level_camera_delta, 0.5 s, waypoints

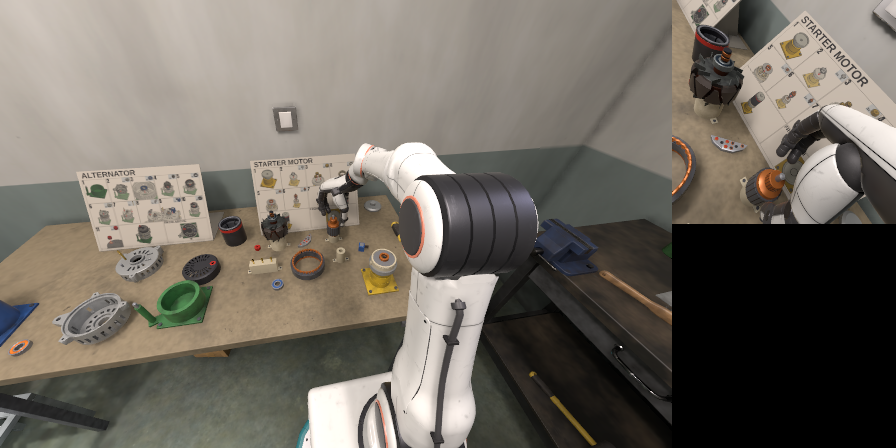R -9 530 653, 0 100 0, -64 0 77, 71, tips 22 20 177, 33 112 178, 9 113 178, -14 57 94, -30 55 85. Base. Camera 655, 0 66 75, 100 0 0

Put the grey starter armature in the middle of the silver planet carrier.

R499540500500500500501t500500500i500500500m500500500r500500500l500500500 B500500500
